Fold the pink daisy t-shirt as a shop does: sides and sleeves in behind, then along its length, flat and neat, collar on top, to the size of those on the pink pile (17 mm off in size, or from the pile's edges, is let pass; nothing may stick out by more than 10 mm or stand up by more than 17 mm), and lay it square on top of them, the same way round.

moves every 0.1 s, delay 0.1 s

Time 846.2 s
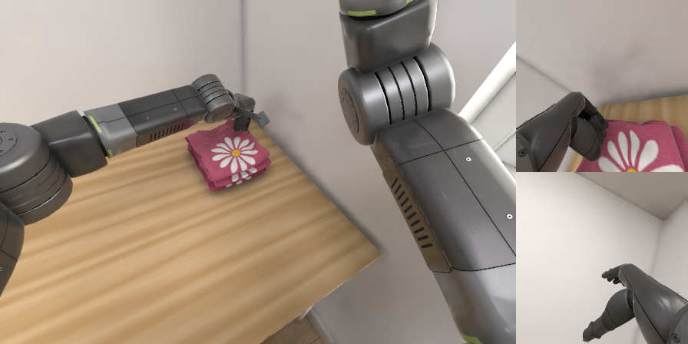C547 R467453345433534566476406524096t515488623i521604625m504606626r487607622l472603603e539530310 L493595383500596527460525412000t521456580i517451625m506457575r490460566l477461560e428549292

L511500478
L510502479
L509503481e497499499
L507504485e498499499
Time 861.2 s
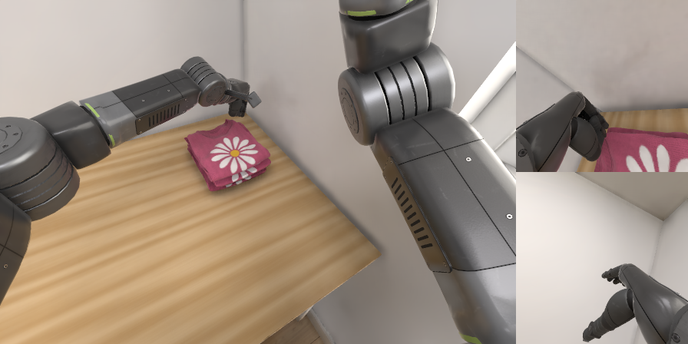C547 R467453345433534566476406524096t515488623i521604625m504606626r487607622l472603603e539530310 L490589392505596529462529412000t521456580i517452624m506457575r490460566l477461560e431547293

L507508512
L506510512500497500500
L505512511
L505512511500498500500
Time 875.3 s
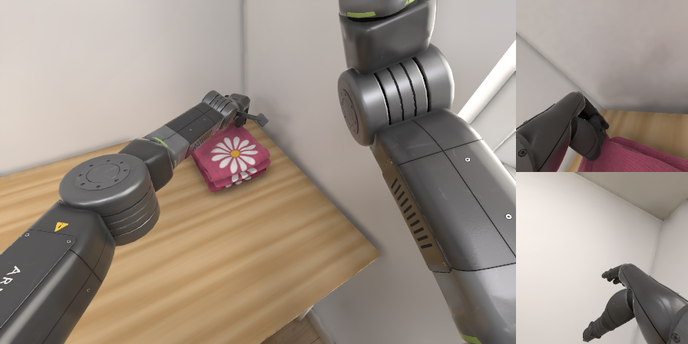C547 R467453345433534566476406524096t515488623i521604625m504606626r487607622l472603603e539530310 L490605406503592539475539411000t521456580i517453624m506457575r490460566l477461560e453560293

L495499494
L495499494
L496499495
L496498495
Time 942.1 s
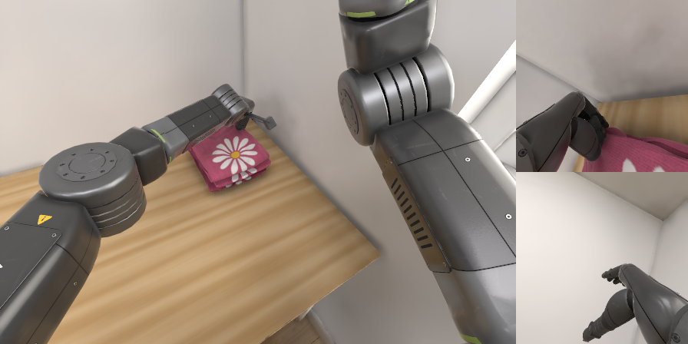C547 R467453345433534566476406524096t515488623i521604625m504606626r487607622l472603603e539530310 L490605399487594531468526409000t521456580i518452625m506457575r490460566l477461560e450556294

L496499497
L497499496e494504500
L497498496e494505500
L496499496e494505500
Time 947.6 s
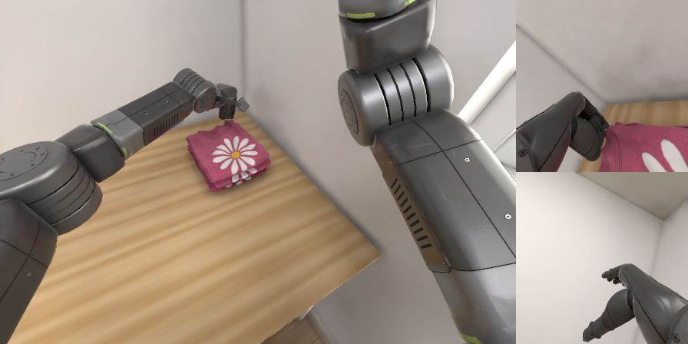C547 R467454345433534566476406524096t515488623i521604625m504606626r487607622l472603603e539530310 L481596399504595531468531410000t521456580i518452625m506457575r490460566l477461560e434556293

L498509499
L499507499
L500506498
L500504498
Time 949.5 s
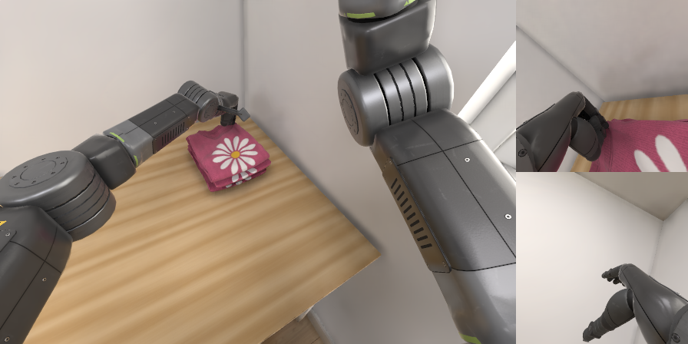C547 R467454345433534566476406524096t515488623i521604625m504606626r487607622l472603603e539530310 L482602401504595532468531411000t521456580i518452625m506457575r490460566l477461560e437559293

L504498500
L503499499
L503499499
L502499499
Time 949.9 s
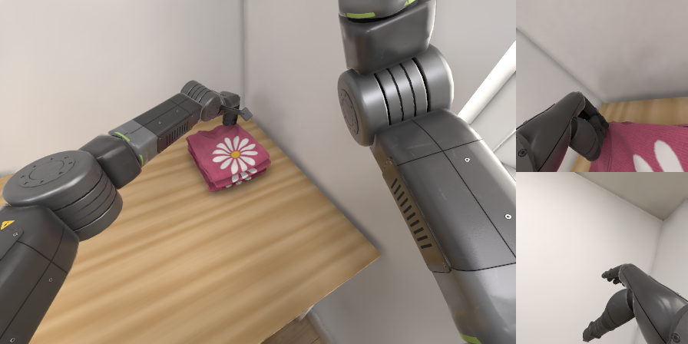C547 R467454345433534566476406524096t515488623i521604625m504606626r487607622l472603603e539530310 L483602401504595532468531411000t521456580i518452625m506457575r490460566l477461560e440559293

hold
hold
hold
L501498499
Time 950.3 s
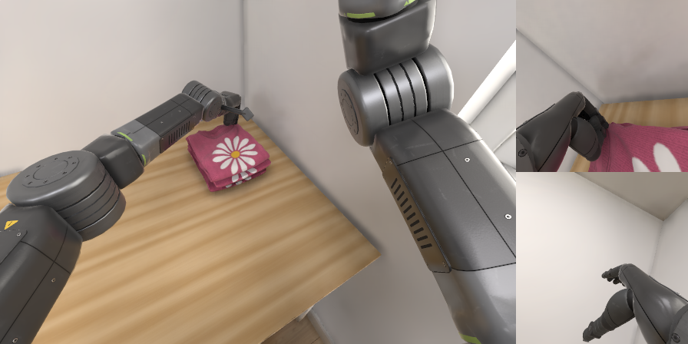C547 R467454345433534566476406524096t515488623i521604625m504606626r487607622l472603603e539530310 L484602402504595532468531411000t521456580i518452625m506457575r490460566l477461560e441559293

L502498499
L503498499
L502498499
L501497499499500500500
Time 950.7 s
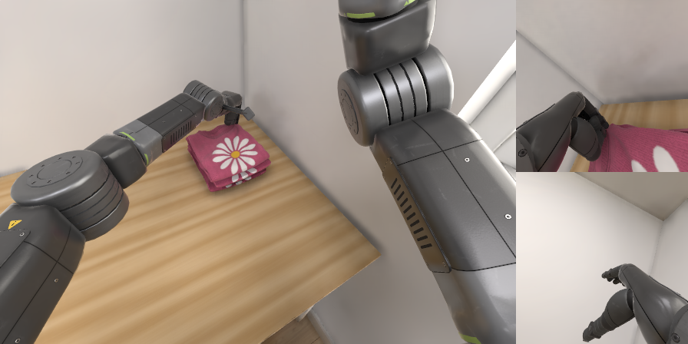C547 R467454345433534566476406524096t515488623i521604625m504606626r487607622l472603603e539530310 L484602402504595532468531411000t521456580i518452625m506457575r490460566l477461560e442559293

L501495499
L501492498
L502490498
L501488498
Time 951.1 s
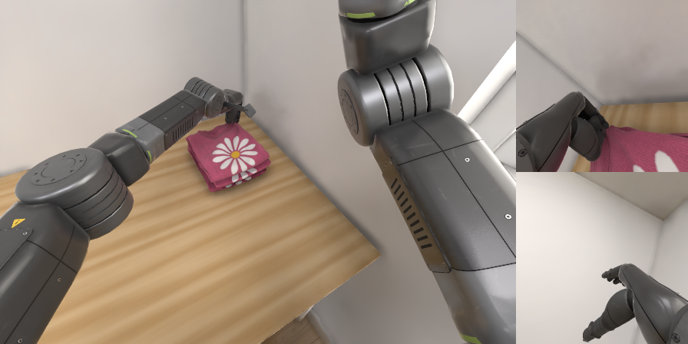C547 R467454345433534566476406524096t515488623i521604625m504606626r487607622l472603603e539530310 L485600402504595531468530410000t521456580i518452625m506457575r490460566l477461560e444559294

L502487497
L503486495
L504486494499501500500
L505485493498501499500
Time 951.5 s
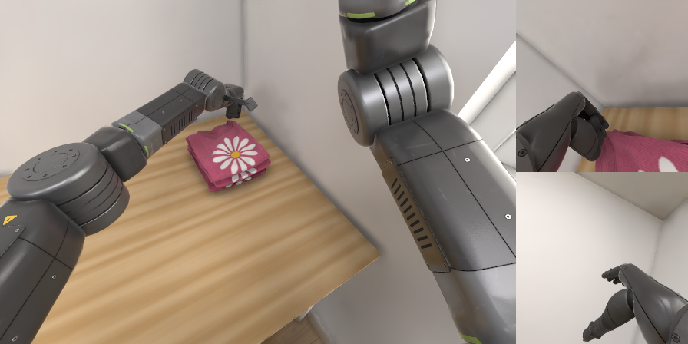C547 R467454345433534566476406524096t515488623i521604625m504606626r487607622l472603603e539530310 L486596402504595531468530410000t521456580i518452625m506457575r490460566l477461560e443556294

L505485493497501499500
L506485492497501499500
L506486492497501499500
L506487492
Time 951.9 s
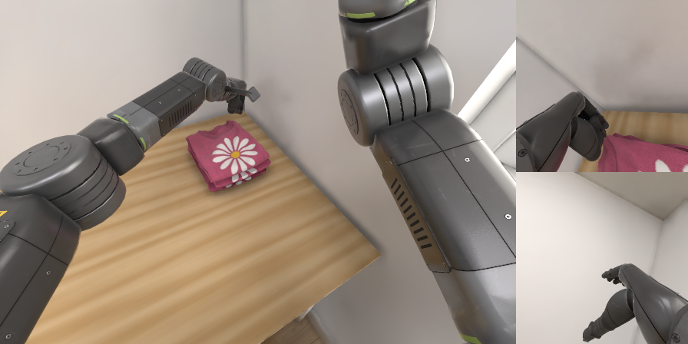C547 R467454345433534566476406524096t515488623i521604625m504606626r487607622l472603603e539530310 L488591399506596527467527410000t521456580i518452625m506457575r490460566l477461560e442554294

L504489493498500499500
L502493495
L501497497499500499500
hold
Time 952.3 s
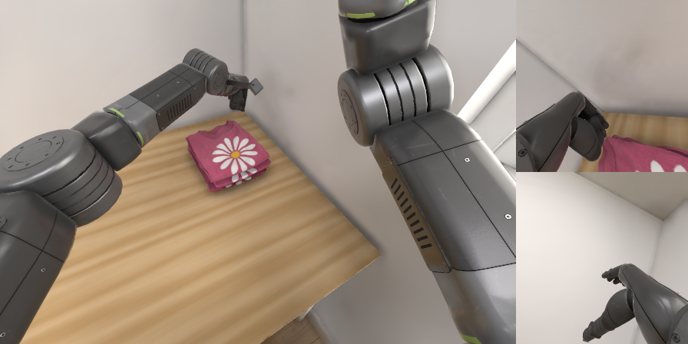C547 R467454345433534566476406524096t515488623i521604625m504606626r487607622l472603603e539530310 L490587398507597525467526409000t521456580i518452625m506457575r490460566l477461560e442552294

hold
hold
L496497496500501500500e494497500
L492497492
L488496489500502500500
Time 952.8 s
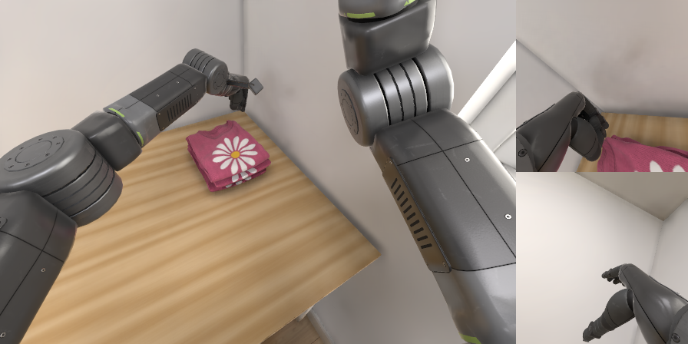C547 R467453345433534566476406524096t515488623i521604625m504606626r487607622l472603603e539530310 L490587397507597524467525409000t521456580i518452625m506457575r490460566l477461560e441551294

L488496487500503501500
L486495486500504501500
L485495485500504501500
L483495484500504500500
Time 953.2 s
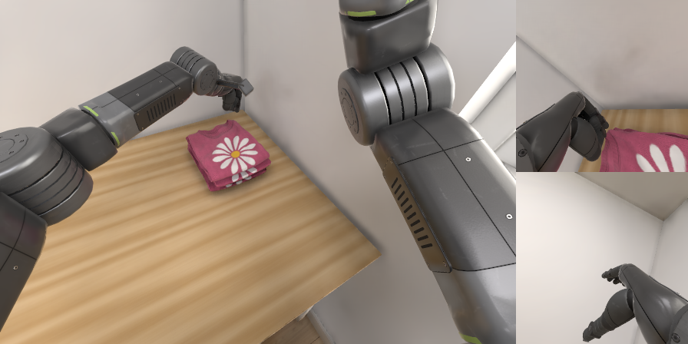C547 R467453345433534566476406524096t515488623i521604625m504606626r487607622l472603603e539530310 L485586393507597525464525410000t521456580i518452625m506457575r490460566l477461560e432551293

L483496483500504500500
L482495483500504501500
L482495483500504501500
L483494483500504501500
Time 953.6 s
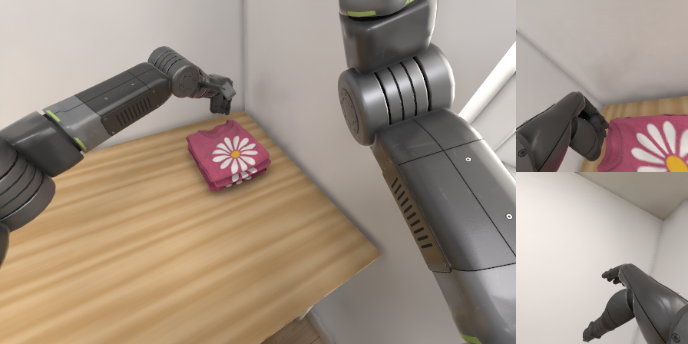C547 R467453345433534566476406524096t515488623i521604625m504606626r487607622l472603603e539530310 L479585388508597524459525412000t521456580i518452625m506457575r490460566l477461560e420551290

L483495483500504501500e477498490
L484495484500504501500e479497491
L484495485500504500500
L486496486499503500500
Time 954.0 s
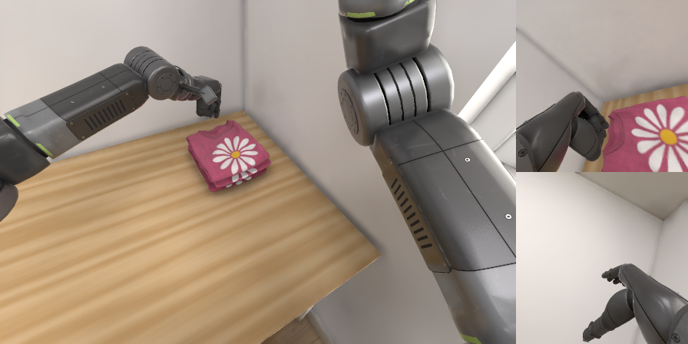C547 R467453345433534566476406524096t515488623i521604625m504606626r487607622l472603603e539530310 L472583381508597524454525415000t521456580i518452625m506457575r490460566l477461560e411550286

L487496488499503500500
L489496489500503501500
L491497491
L496498493
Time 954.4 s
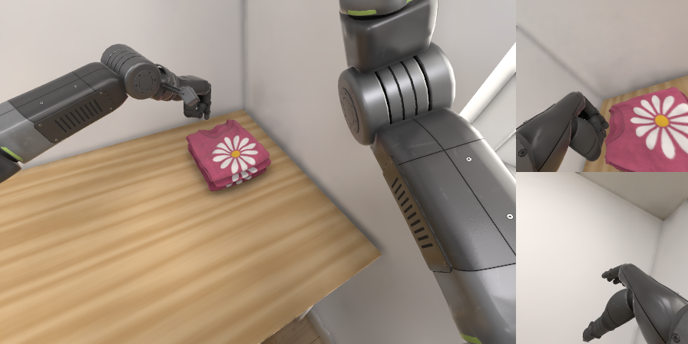C547 R467453345433534566476406524096t515488623i521604625m504606626r487607622l472603603e539530310 L467582377508597524450525417000t521456580i518452625m506457575r490460566l477461560e404550283

hold
L501499499
hold
hold
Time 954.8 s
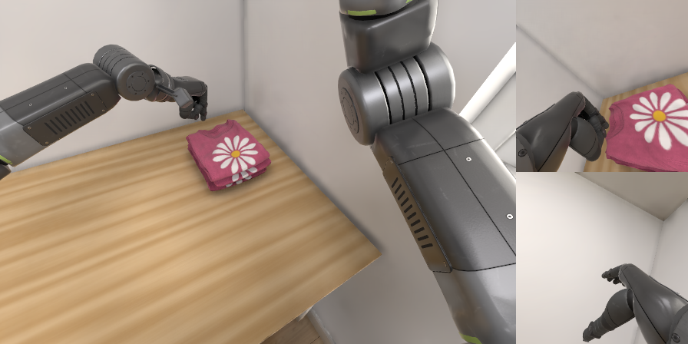C547 R467453345433534566476406524096t515488623i521604625m504606626r487607622l472603603e539530310 L465582375508597524450525417000t521456580i518452625m506457575r490460566l477461560e402551282

L498498494
L496498489501500500500
L494497484501500499500
L493498482502499499500
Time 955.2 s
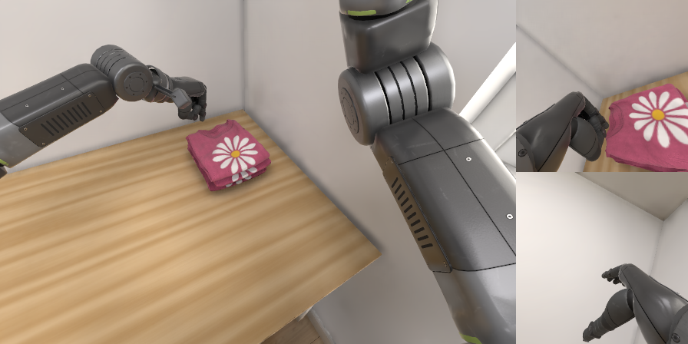C547 R467453345433534566476406524096t515488623i521604625m504606626r487607622l472603603e539530310 L464581374508597524450525417000t521456580i518452625m506457575r490460566l477461560e401551280

L492497480502499499500
L492498479502499499500
L491497477502499498500
L490498476502499498500e480500482
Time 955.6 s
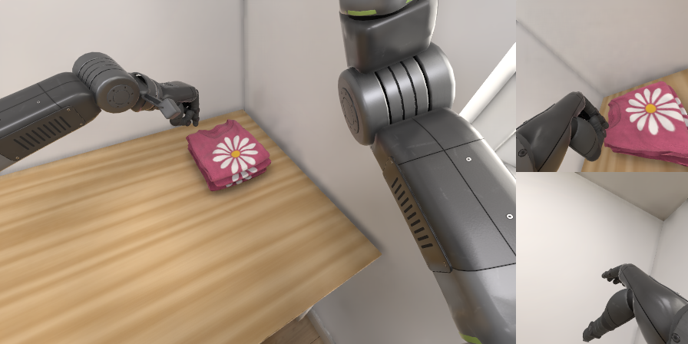C547 R467453345433534566476406524096t515488623i521604625m504606626r487607622l472603603e539530310 L461581367509596527451528417000t521456580i518452625m506457575r490460566l477461560e394551275

L490497475502499499500
L490497474502499499500
L490497474502499499500
L490498475502499498500
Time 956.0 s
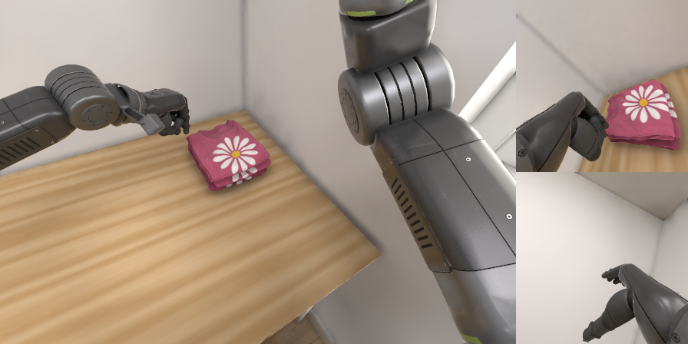C547 R467453345433534566476406524096t515488623i521604625m504606626r487607622l472603603e540530310 L457580358511595530453531418000t521456580i518452625m506457575r490460566l477461560e386552268

L491498477502499499500
L492498478502499499500
L492497479502499499500
L493497481502499499500
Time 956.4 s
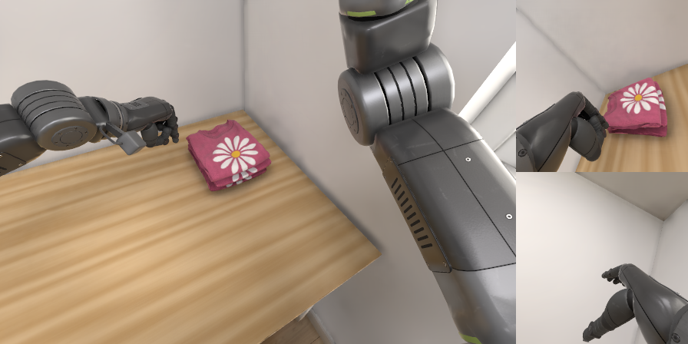C547 R467453345433534566476406524096t515488623i521604625m504606626r487607622l472603603e540530310 L453580349512594533455535418000t521456580i518452625m506457575r490460566l477461560e380553260

L494498484501499499500
L496498487
L498499491
L500498496501500500500
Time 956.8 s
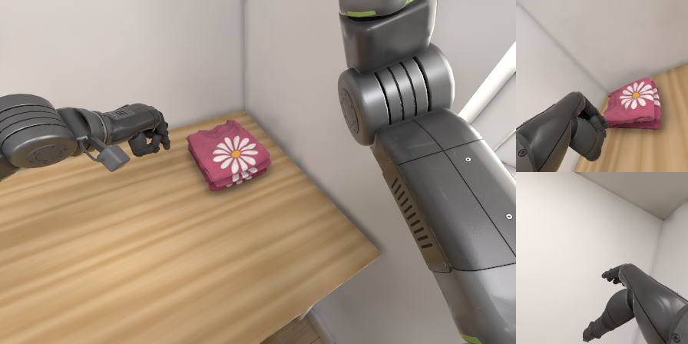C547 R467453345433534566476406524096t515488623i521604625m504606626r487607622l472603603e540530310 L451579343513593535456537418000t521456580i518452625m506457575r490460566l477461560e376554254

hold
hold
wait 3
L502499500
hold
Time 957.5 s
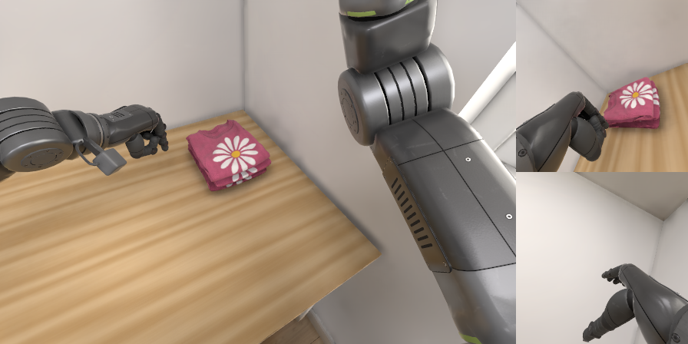C547 R467453345433534566476406524096t515488623i521604625m504606626r487607622l472603603e540530310 L450579342513593536456538418000t521456580i518452625m506457575r490460566l477461560e375554253

hold
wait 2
Lt500500508i499492502m500500504r500500501
Lt498508529i499475504m499498519r500502513l501502505
Lt496532542i501456502m498477541r498490539l501500526
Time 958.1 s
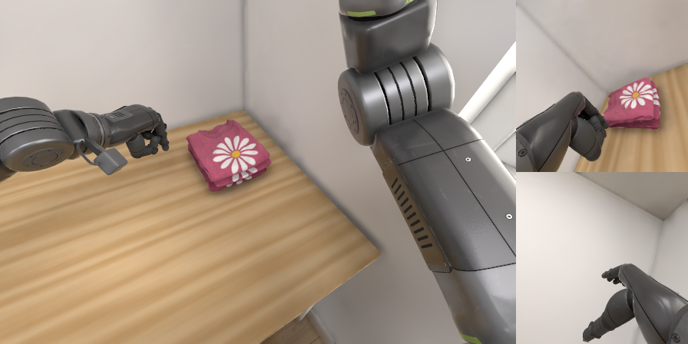C547 R467453345433534566476406524096t515488623i521604625m504606626r487607622l472603603e540530310 L451579342513593536456538418000t521456582i517451625m506457576r490460566l477461560e375554253

Lt495551533i502455499m498445544r497453553l497475546
Lt497545514i504463495m499448528r496436539l493440537
Lm500465508r499445514l493440516
Lt499511498m500484500r501479500l498464498
